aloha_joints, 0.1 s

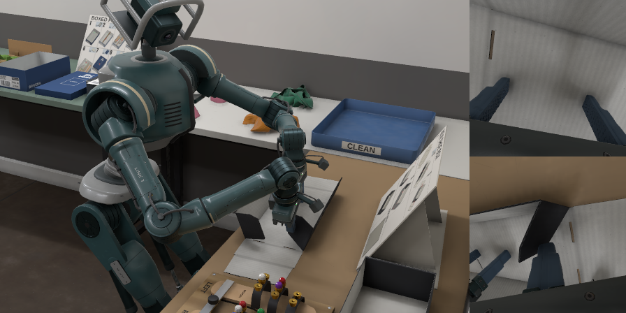R joints 46 29 -38 93 -111 96 42, 494 -125 55, 1 41 -91, 0 -91 -41, 0. L joints 61 23 -72 97 -121 96 68, 456 63 14, 10 0 -100, 1 -100 0, 99. Torso joints 347. Base. Camera 841 -1483 853, -32 86 -40, 93 36 2
[1.063, 0.401, -1.255, 1.696, -2.114, 1.681, 1.182, 0.90, 0.799, 0.511, -0.666, 1.616, -1.934, 1.676, 0.739, 0.00, 0.347, 0.000, 0.000, 0.000]

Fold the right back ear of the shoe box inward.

[1.042, 0.400, -1.273, 1.676, -2.134, 1.650, 1.175, 0.91, 0.815, 0.486, -0.679, 1.593, -1.941, 1.673, 0.745, 0.00, 0.346, 0.000, 0.000, 0.000]
